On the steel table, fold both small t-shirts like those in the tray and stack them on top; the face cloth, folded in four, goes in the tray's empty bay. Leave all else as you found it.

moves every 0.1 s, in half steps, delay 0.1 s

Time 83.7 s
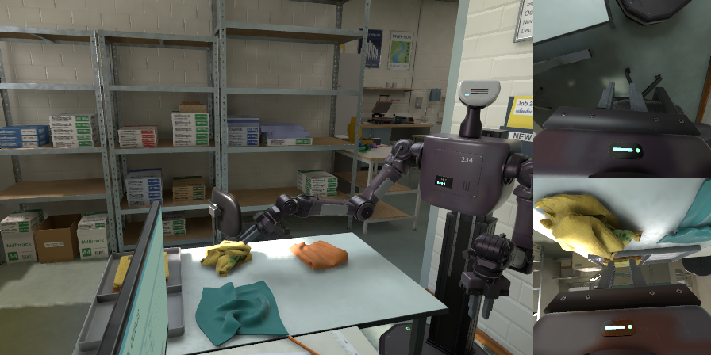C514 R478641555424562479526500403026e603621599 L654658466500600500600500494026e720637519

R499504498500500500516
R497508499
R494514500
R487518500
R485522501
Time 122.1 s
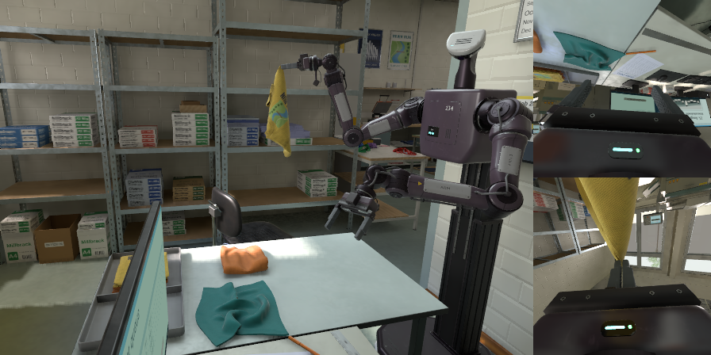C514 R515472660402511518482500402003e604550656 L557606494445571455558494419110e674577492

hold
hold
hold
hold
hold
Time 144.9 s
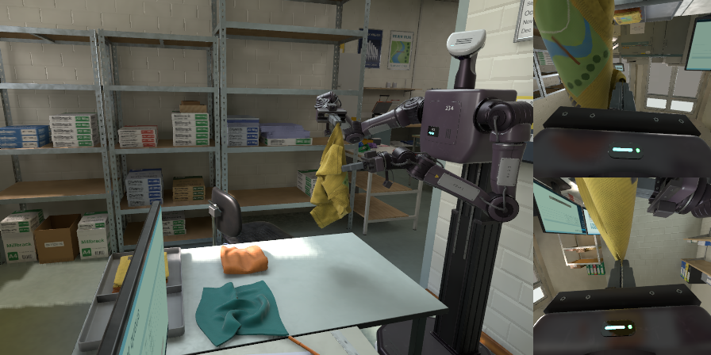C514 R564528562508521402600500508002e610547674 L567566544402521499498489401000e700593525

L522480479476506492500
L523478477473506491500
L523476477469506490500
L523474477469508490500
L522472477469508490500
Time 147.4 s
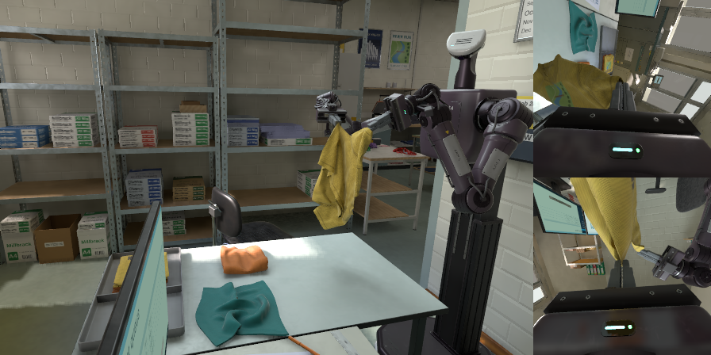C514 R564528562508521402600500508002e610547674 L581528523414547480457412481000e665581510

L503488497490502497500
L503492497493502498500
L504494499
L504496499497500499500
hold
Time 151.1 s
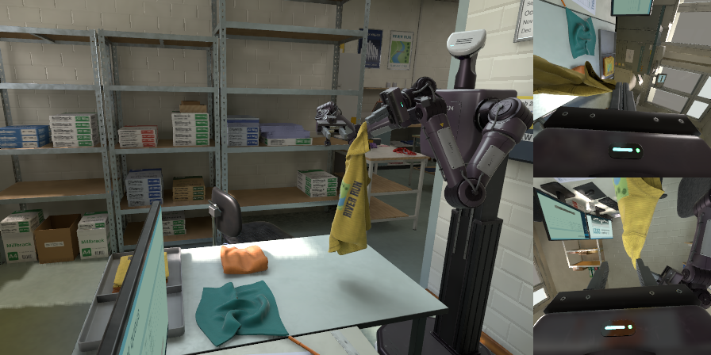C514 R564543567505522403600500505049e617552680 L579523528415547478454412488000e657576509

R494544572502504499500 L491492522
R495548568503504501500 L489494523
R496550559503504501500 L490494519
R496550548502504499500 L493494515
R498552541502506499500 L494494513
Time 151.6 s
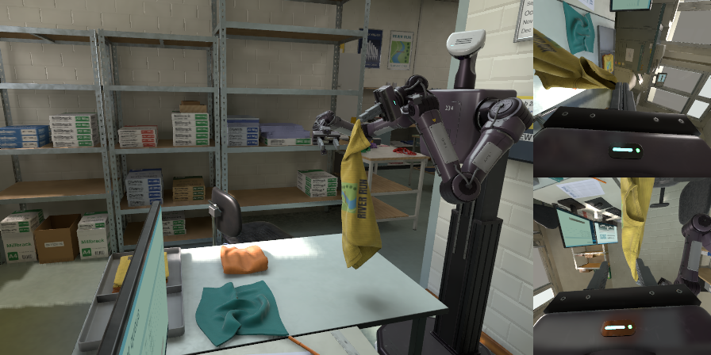C514 R562556585501524403600500501049e627551692 L576521534415547477454412488000e652572508

R500556536504506501500e523496522 L494496513
R500558534504506501500e519494518 L494496513
R499560532502506499500 L494496513
R501564532502506499500 L494496513
R501568532504506501500 L493496511
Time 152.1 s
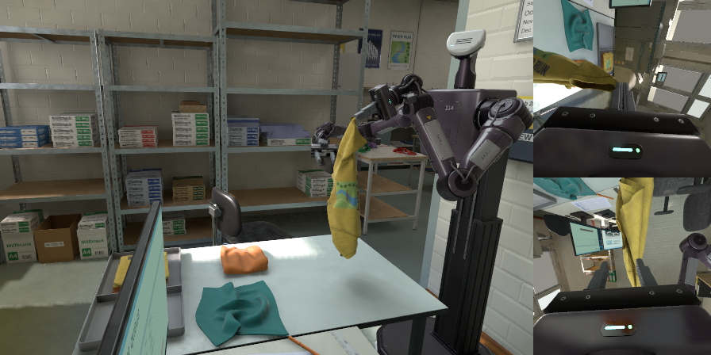C514 R561571594496526404600500496049e633551696 L573521537415547478454412488000e650570509

R499570528504506501500 L495496510
R501570525 L495498510
R501566521503504501500 L496498508
R502562516504506501500 L496496506
R503556514502506499500 L498496505
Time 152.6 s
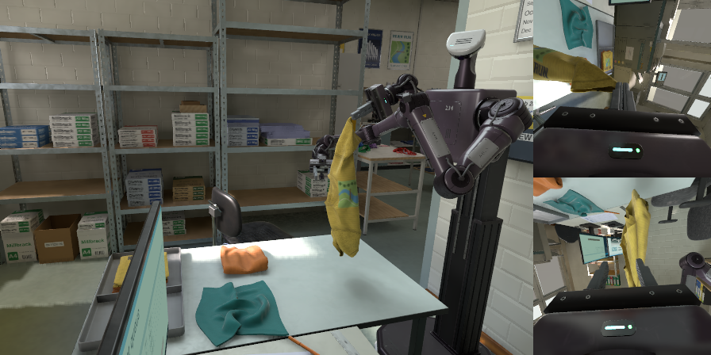C514 R561591602491529405600500491049e637553698 L571520541415547478454412488000e647568509

R504550511502504499500 L499498504
R505542507 L499498504
R504532505503502501500
R503526503 L502500499
R503516501500502500500 L502500499
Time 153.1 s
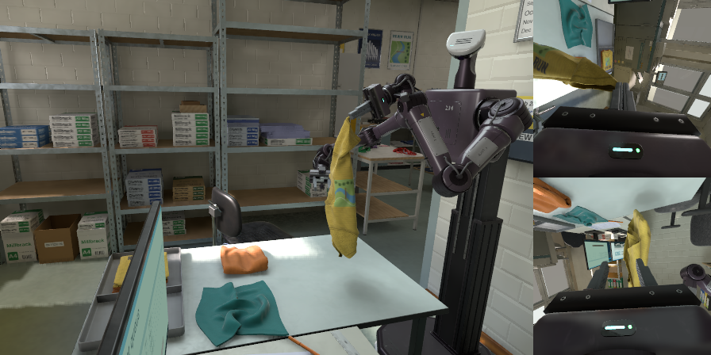C514 R561603605489531405599500488049e638556697 L570520542415547478454412488000e646567509

R502508499500502500500 L502498499
hold
hold
hold
hold
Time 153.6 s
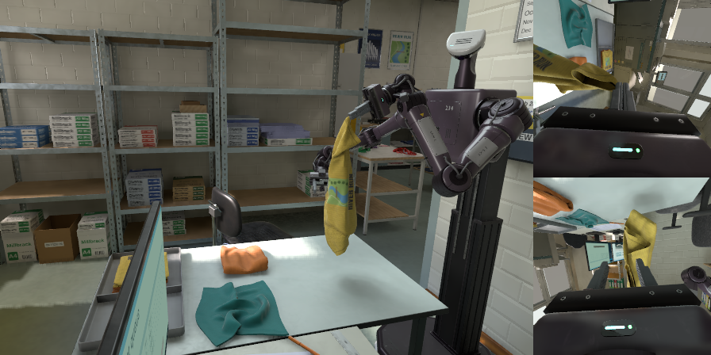C514 R561605605488531406599500487049e638556696 L569520542415547478454412488000e646566509

hold
R505496496 L505498496
hold
hold
hold
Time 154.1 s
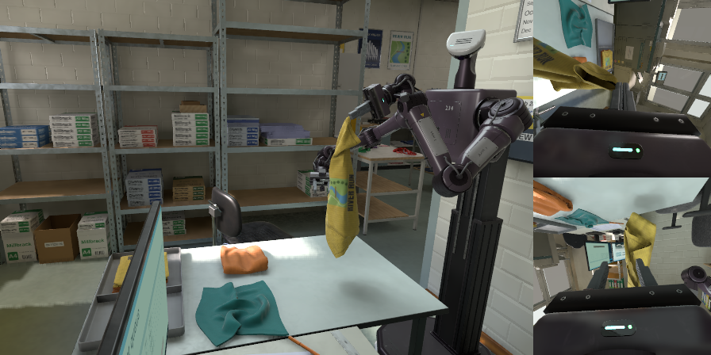C514 R561605605488531406599500487049e638556696 L570520542415547478454412488000e646567509

hold
hold
hold
hold
hold
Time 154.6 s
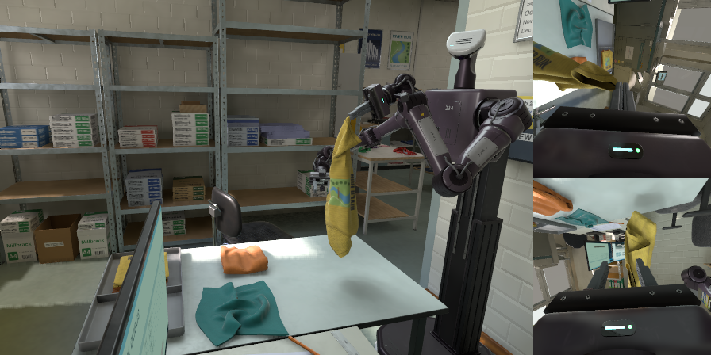C514 R561605605488531406599500487049e638556696 L570520542415547478454412488000e646567509

hold
hold
hold
hold
hold
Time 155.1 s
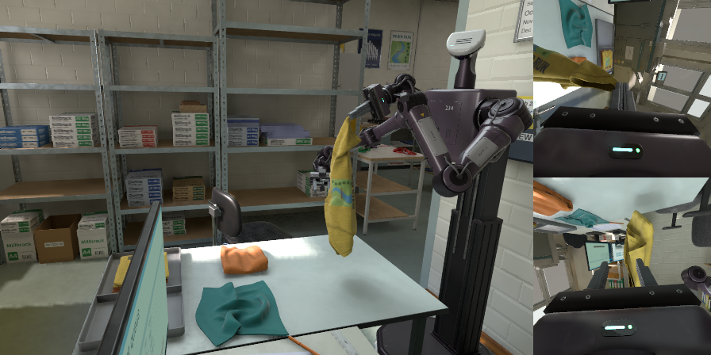C514 R561605605488531406599500487049e638556696 L570520542415547478454412488000e646567509

hold
hold
hold
hold
hold
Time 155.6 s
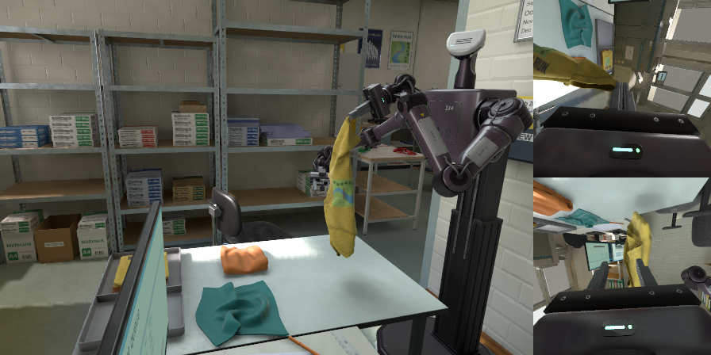C514 R561605605488531406599500487049e638556696 L570520542415547478454412488000e646567509

hold
hold
hold
hold
hold
hold
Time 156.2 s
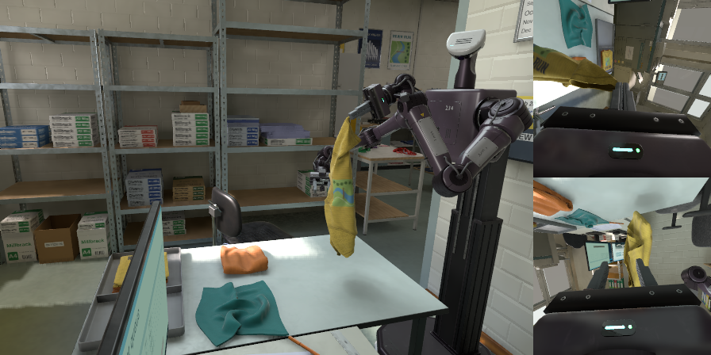C514 R561605605488531406599500487049e638556696 L570520542415547478454412488000e646567509

hold
hold
hold
hold
hold
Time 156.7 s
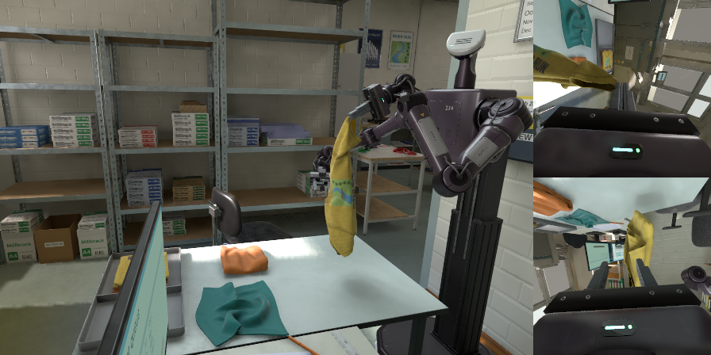C514 R561605605488531406599500487049e638556696 L570520542415547478454412488000e646567509

hold
hold
hold
hold
hold
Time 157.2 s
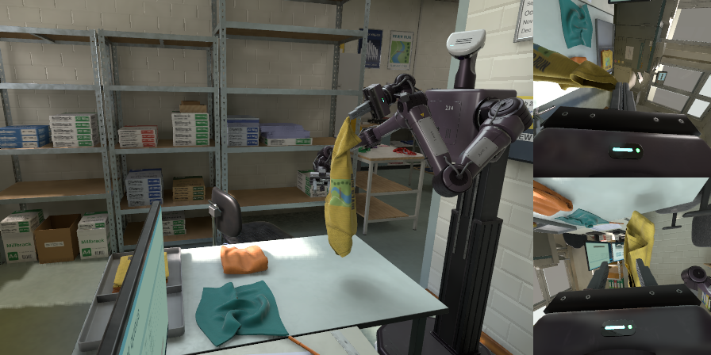C514 R561605605488531406599500487049e638556696 L570520542415547478454412488000e646567509

hold
hold
hold
hold
hold
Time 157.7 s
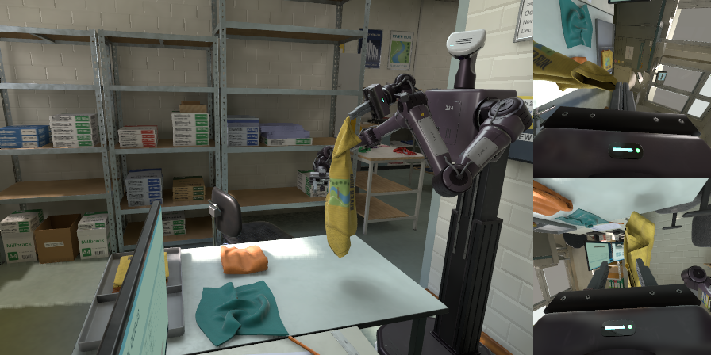C514 R561605605488531406599500487049e638556696 L570520542415547478454412488000e646567509

hold
hold
hold
hold
hold
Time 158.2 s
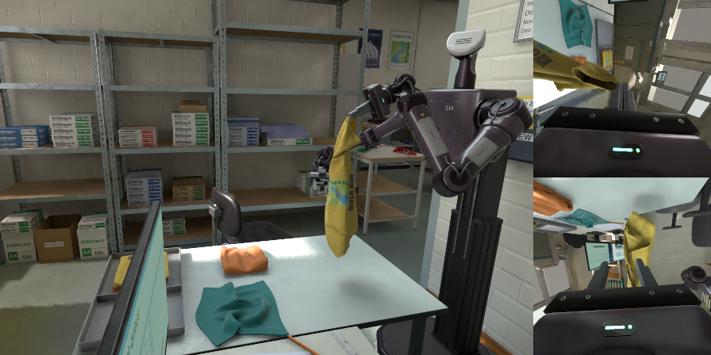C514 R561605605488531406599500487049e638556696 L570520542415547478454412488000e646567509

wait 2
R511498494500504500490
R521500486500508500500
R534500477498512501500
R545498467497518503500
R556500456497526503500
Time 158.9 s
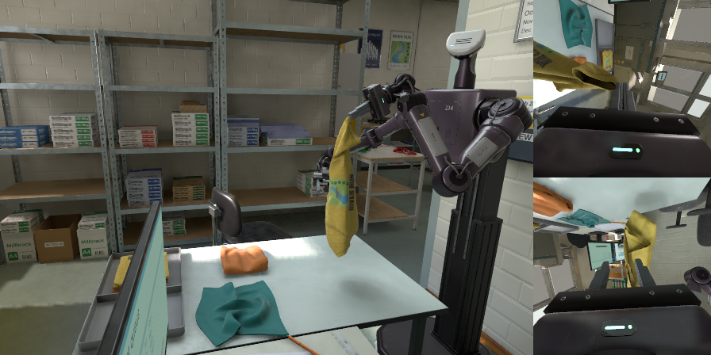C514 R565606602483530406598500482040e643557698 L570520542415547478454412488000e646567509

R560502448494530502500
R557500445494532502500
R550500444494532502500
R542502445494532502500e550544473
R533502445496530501500e546550462
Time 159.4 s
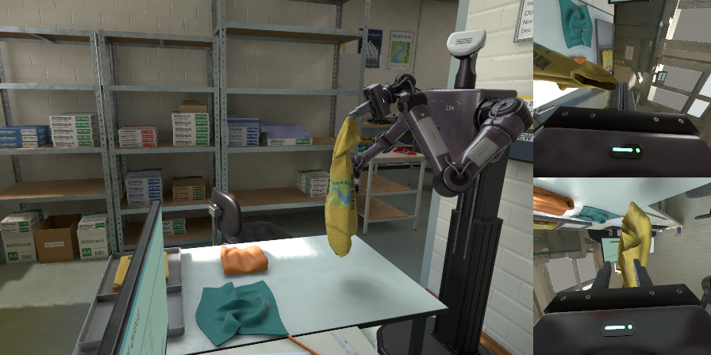C514 R579606588457526413590501456039e661565698 L570520542415547478454412488000e646567509

R526502444496528501500e547556449
R524504442497528503500e547558436
R521504441499528503500
R517504443498526501500
R514504450498522501500
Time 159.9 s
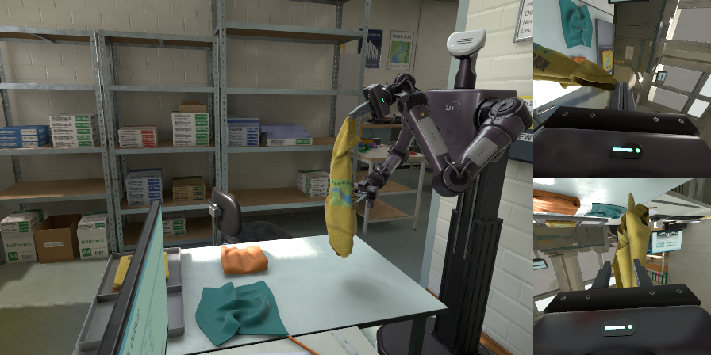C514 R586607570433522430572500431039e677582679 L570520542415547478454412488000e646567509

R509504461499518503500
R505502473499514503500
R503500484500508500500
R502500493
hold
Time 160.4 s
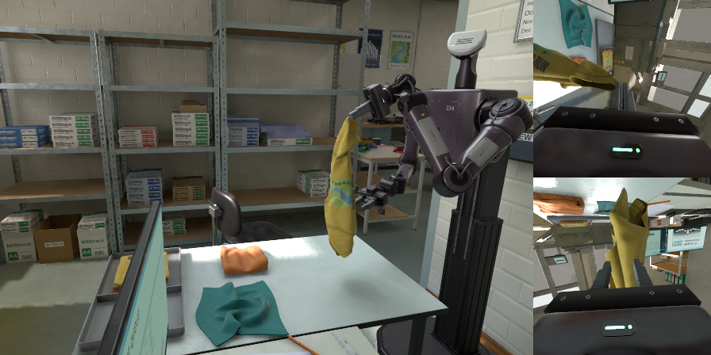C514 R587608562424521439563500422039e681587668 L570520542415547478454412488000e646567509

hold
hold
hold
hold
R503500501
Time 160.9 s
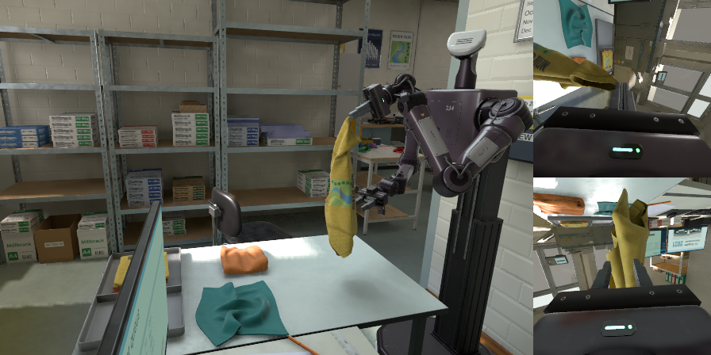C514 R587608562424521439563500422039e681587668 L570520542415547478454412488000e646567509

hold
hold
hold
hold
hold
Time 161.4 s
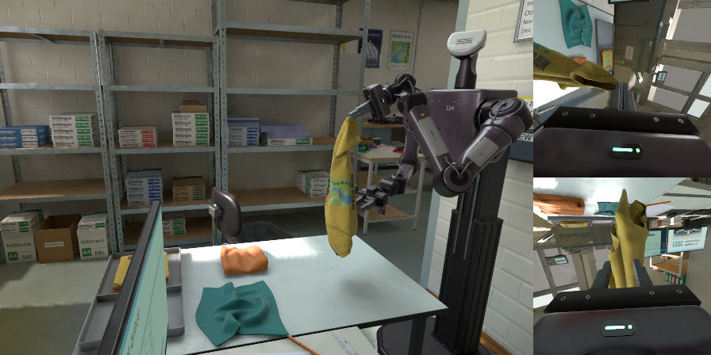C514 R587609562424521439563500422039e681587668 L570520542415547478454412488000e646567509

hold
hold
hold
hold
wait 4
R500500500499502503500
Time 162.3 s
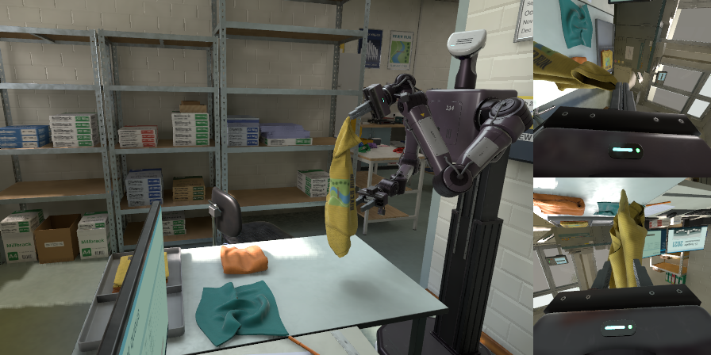C514 R587609562424521439563500422039e681587668 L570520542415547478454412488000e646567509

R498500501499504503500
R496502501498506501500
R492504501498510501500
R487506500499512503500
R483506500499514504500
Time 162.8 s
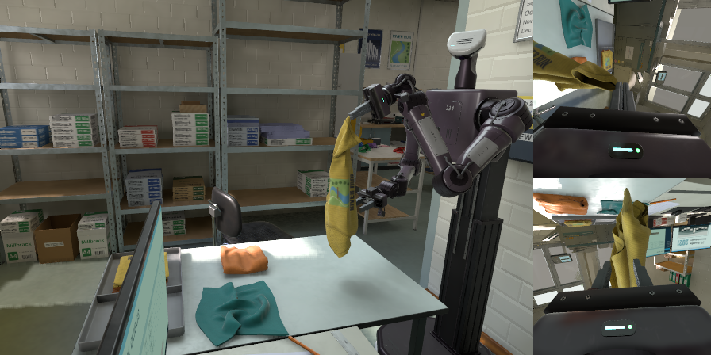C514 R585609562421520442559500419039e682588665 L570520542415547478454412488000e646567509

R483506500499512503500
R482504498498508501500
R482502496
R480504492500502500500
R480504490
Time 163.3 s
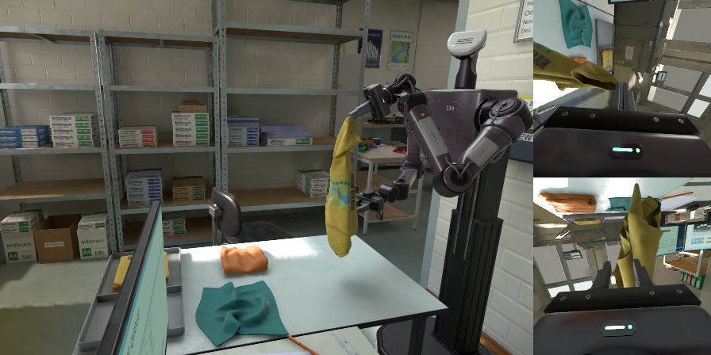C514 R580611562416518449551500414039e682590659 L570520542415547478454412488000e646567509

R478504487
R479504484
R479502484
R482502485
R484500486
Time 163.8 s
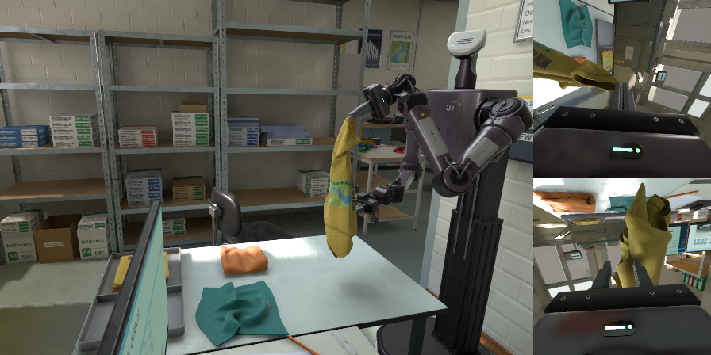C514 R573613557415518450551500414039e676592652 L570520542415547478454412488000e646567509

R490500491
R494500496
R497498499
R500498500
hold
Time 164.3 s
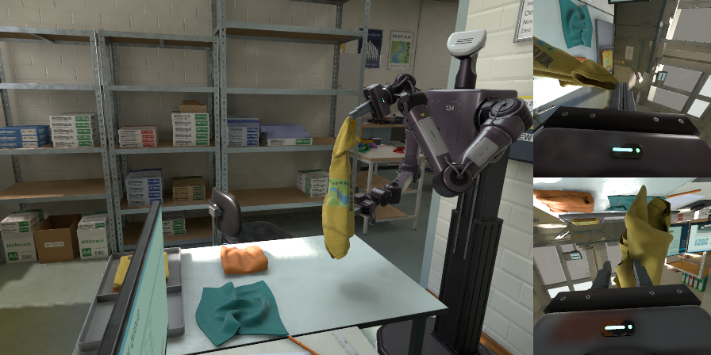C514 R570613555415518450551500414039e675592651 L570520542415547478454412488000e646567509

hold
hold
hold
hold
hold
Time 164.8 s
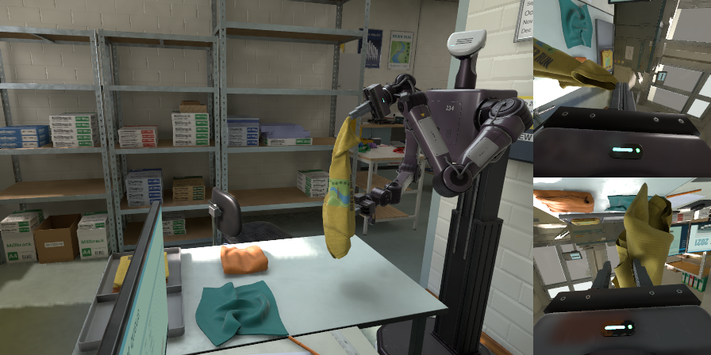C514 R570613555415518450551500414039e675592651 L570520542415547478454412488000e646567509

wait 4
R502498499501500502535
R501498496
R501498491
R500498487
R499498485
R499498485
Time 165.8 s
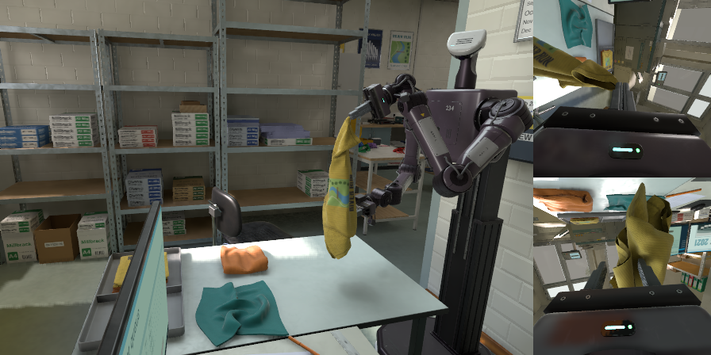C514 R570613553415517450551500414071e674593648 L570520542415547478454412488000e646567509

R499500485
R499498485
R500498487
R500498487
R498498490
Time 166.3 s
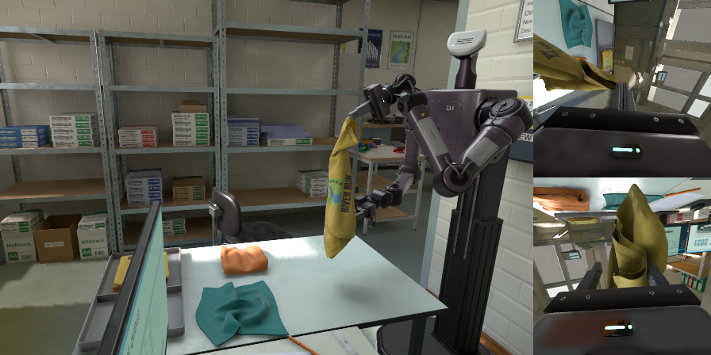C514 R569613549415517450551501414074e672593644 L570520542415547478454412488000e646567509

R501498496
hold
hold
hold
hold
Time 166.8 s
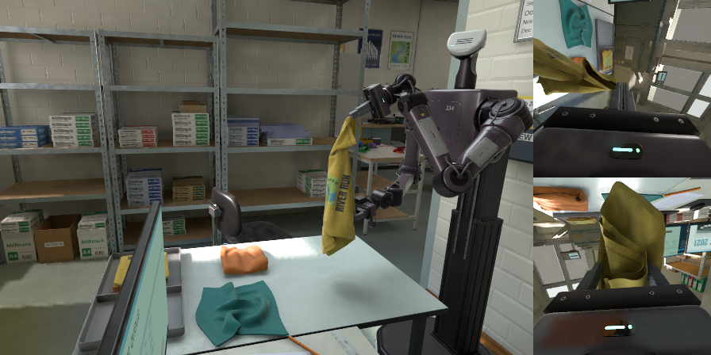C514 R568613548415517450551500414074e672593644 L570520542415547478454412488000e646567509

hold
hold
hold
hold
hold
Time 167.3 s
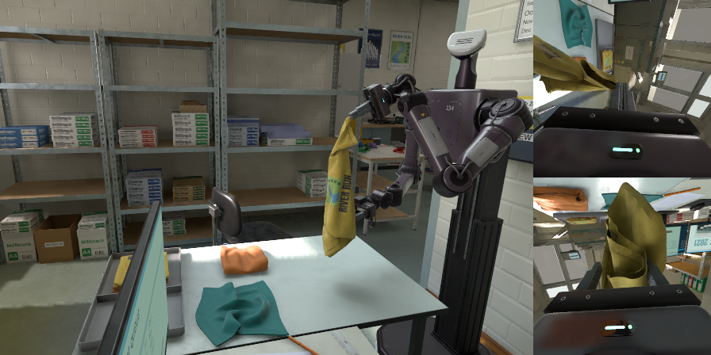C514 R568613548415517450551500414074e672593644 L570520542415547478454412488000e646567509

R502498499
hold
hold
hold
hold
hold
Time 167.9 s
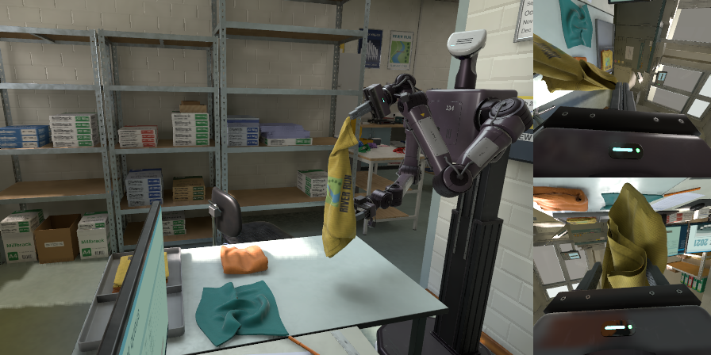C514 R568613548415517450551500414074e672593644 L570520542415547478454412488000e646567509

hold
hold
hold
hold
hold
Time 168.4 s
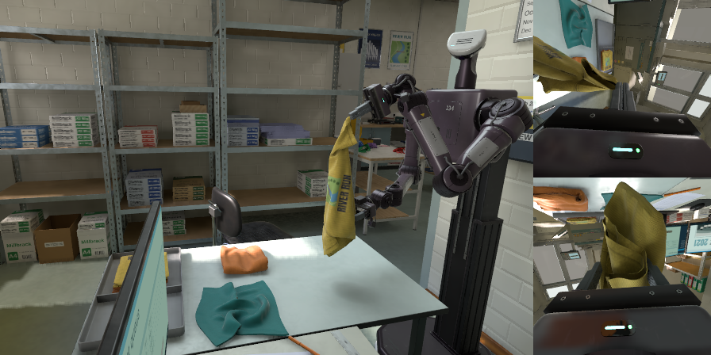C514 R568613548415517450551500414074e672593644 L570520542415547478454412488000e646567509

hold
hold
hold
hold
hold
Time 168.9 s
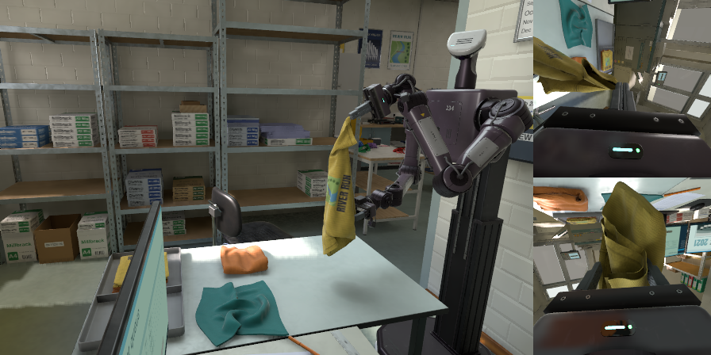C514 R568613548415517450551500414074e672593644 L570520542415547478454412488000e646567509

hold
hold
hold
hold
hold
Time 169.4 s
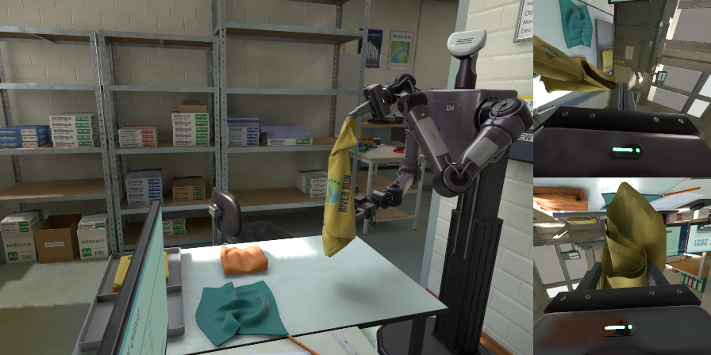C514 R568613548415517450551500414074e672593644 L570520542415547478454412488000e646567509

hold
hold
hold
hold
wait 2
R505492502500510500495
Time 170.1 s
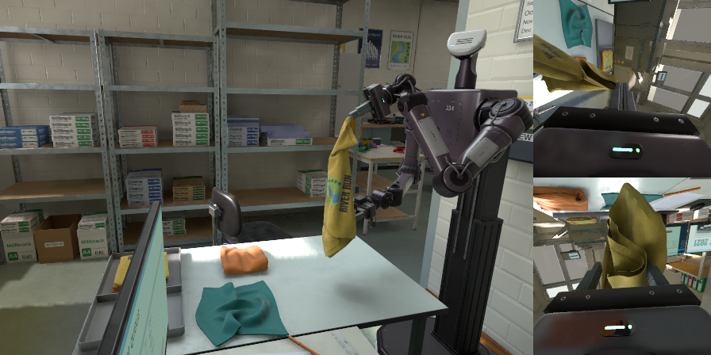C514 R568613548415517450551500414074e672593644 L570520542415547478454412488000e646567509

R509486501500518500500
R514488491500512500500
R513494483 L504498501
R511498479500502500495
R511498479
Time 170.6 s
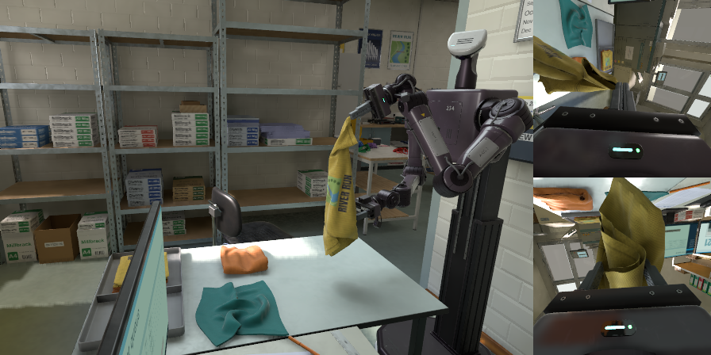C514 R571611545411518457544500410066e675593638 L570520542415547478454412488000e646567509

R510498481498500501495
R511498483
R510498488500500500495
R506498494
R503498497500500500495
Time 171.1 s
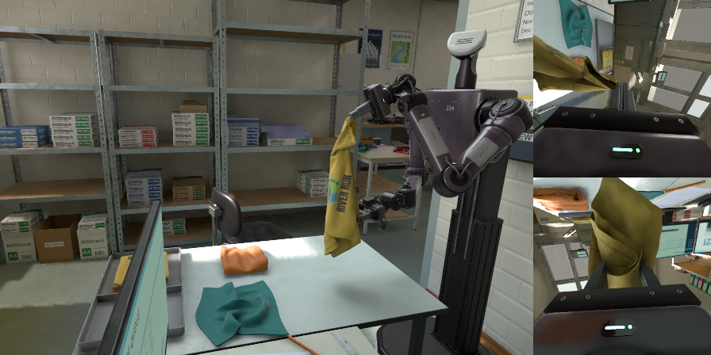C514 R573611540411517457543500410056e676592633 L570520542415547478454412488000e646567509

hold
R503498501500500500495
hold
R503500501500500500495
hold
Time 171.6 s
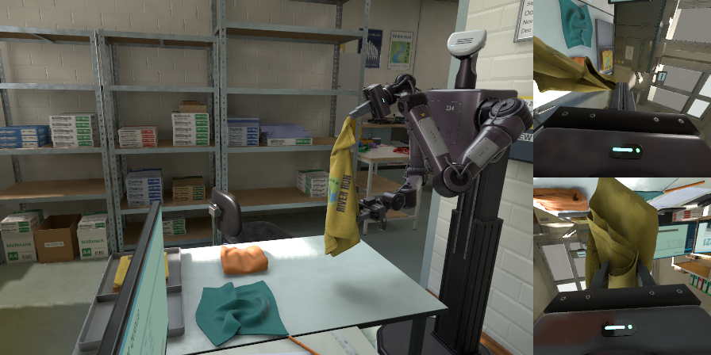C514 R573611540411517458543500410041e676592633 L570520542415547478454412488000e646567509

R501498502500500500495
hold
R501498504500500500495
hold
R503498501500500500495
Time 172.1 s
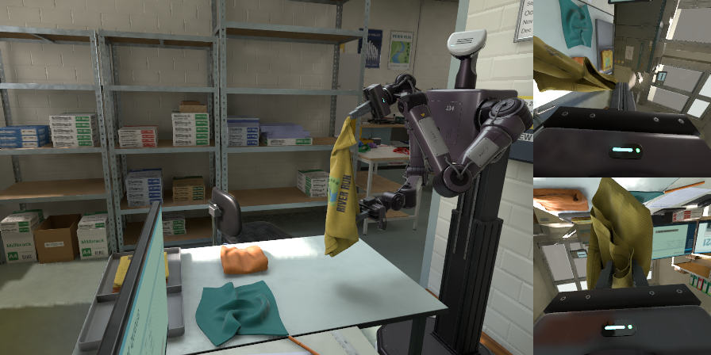C514 R573611540411518458543500410031e676592633 L570520542415547478454412488000e646567509

hold
R503498501500500500495
hold
R501498502500500500495
hold
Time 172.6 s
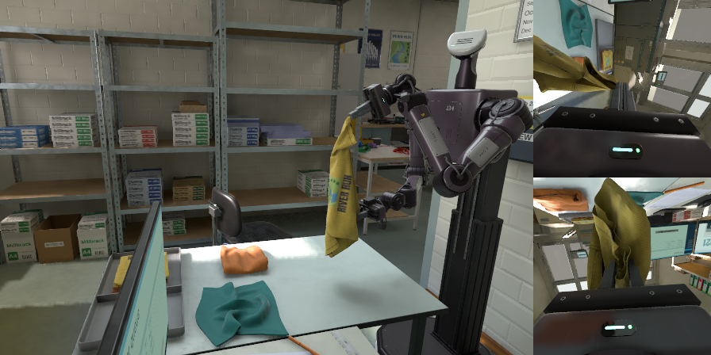C514 R573611540411518458543500410016e676592633 L570520542415547478454412488000e646567509

R501498502498500501495
hold
R503500501500500500497
hold
R503498501500500500497
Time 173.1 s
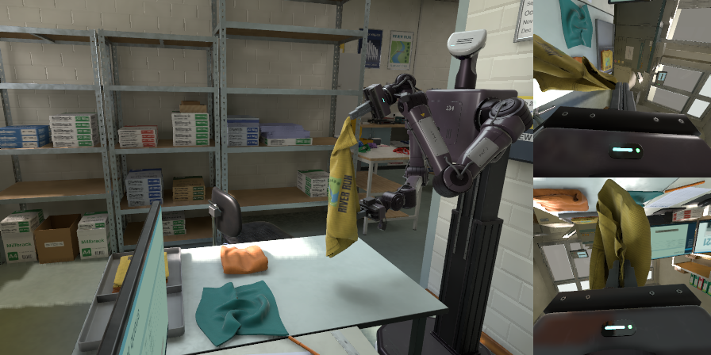C514 R573611540411517458543500410006e676592633 L570520542415547478454412488000e646567509

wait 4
R503498501500500500505
R503498501500500500490
R501498504501500502500
R502498506503498501500
R503498509504498501500 L503498501
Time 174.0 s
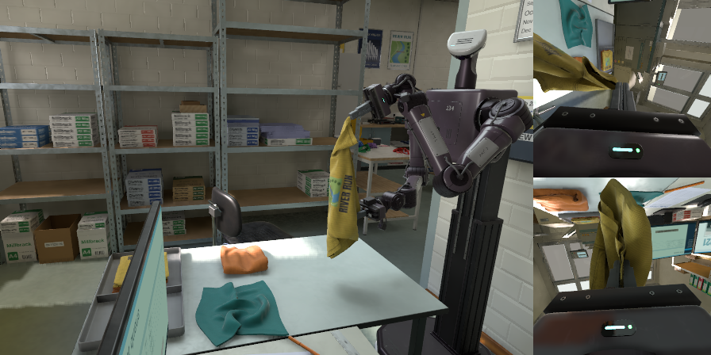C514 R573611540411517457543501410005e676593634 L570520542415547478454412488000e646567509

R505494515507498502500 L504498501
R507492521511496502500 L504500499
R507492525515496501500 L503500497
R506488530518496502500 L505500496
R506484534520494503500 L507500495
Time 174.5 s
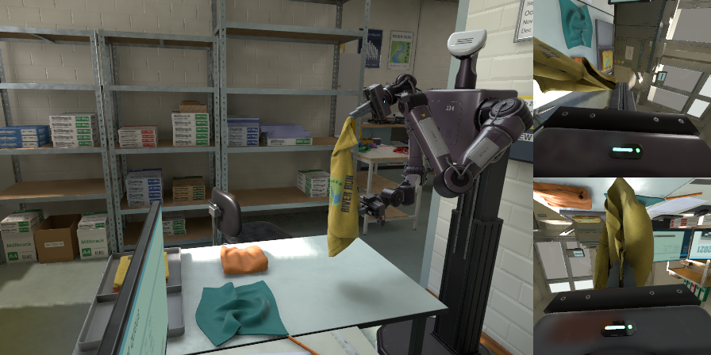C514 R574609545413521457546510412004e676593640 L570520541415547478454412488000e647567509

R504480539523492504500 L506502494
R501474544525492506500 L505502492
R501470544527492505500 L505500492
R501470544527492503500 L505500490
R497468546527492505500e479494542 L504502488
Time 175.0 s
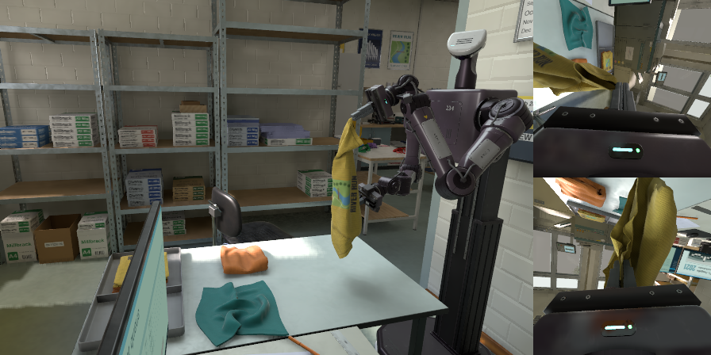C514 R575603556415529456552532421004e675592652 L571521538415547478454412488000e649569509

R496464546530492506500e473492542 L504504488
R490458548532492506500e471492538 L504502488501500497500
R482452551534490505500 L504502488501500496500
R475448549534490505500 L504504488501500496500
R469442550534490505500 L503506484501500496500
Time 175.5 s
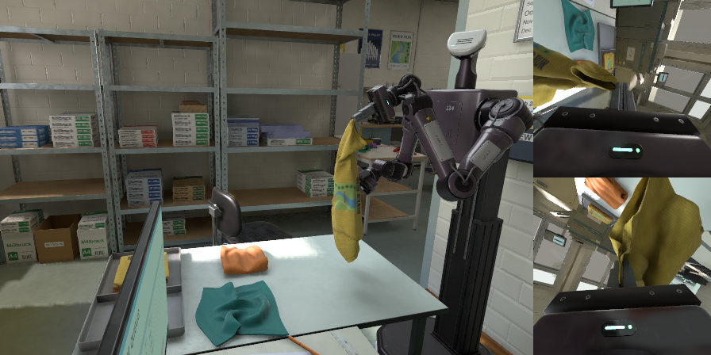C514 R573593569417538458556553437004e669590662 L571522535416549478453413488000e650571510

R468440546534490505500 L505504483501500496500
R468438541534490505500 L505504483501500497500
R471440536534490505500 L505504483501500497500
R474444529532490506500 L507502483501498497500
R476446522531490504500 L506502481
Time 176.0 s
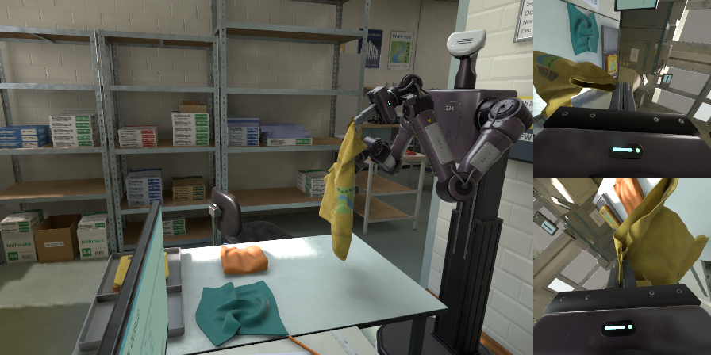C514 R564577581419547464559572463004e657587667 L572524530417552479449415487000e651573512

R479446518529490504500 L506502481500500500500
R478448516529492504500 L506500481
R478450516529492504500 L507500483
R479452514527492503500 L505500483
R483454511525492504500 L505500483
